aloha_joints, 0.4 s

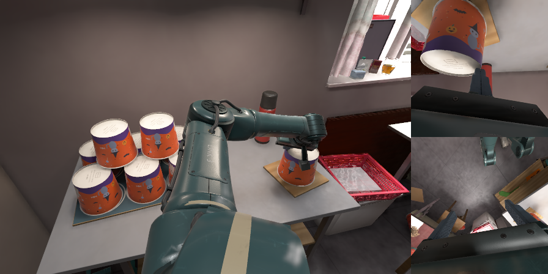R joints -7 128 28 125 -49 81 -136, 317 -269 1006, 0 0 -100, 0 100 0, 110. L joints 88 18 -105 72 -129 62 -107, 668 111 796, 64 12 -76, -8 99 9, 0. Torso joints 277. Base. Camera 7 215 1259, 79 23 -57, 28 -96 0
[1.531, 0.320, -1.832, 1.265, -2.249, 1.084, -1.871, 0.00, -0.127, 2.240, 0.480, 2.190, -0.859, 1.414, -2.371, 1.00, 0.277, 0.000, 0.000, 0.000]

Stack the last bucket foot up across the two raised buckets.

[1.546, 0.324, -1.827, 1.278, -2.234, 1.098, -1.879, 0.02, -0.125, 2.239, 0.480, 2.190, -0.859, 1.416, -2.371, 1.00, 0.276, 0.000, 0.000, 0.000]
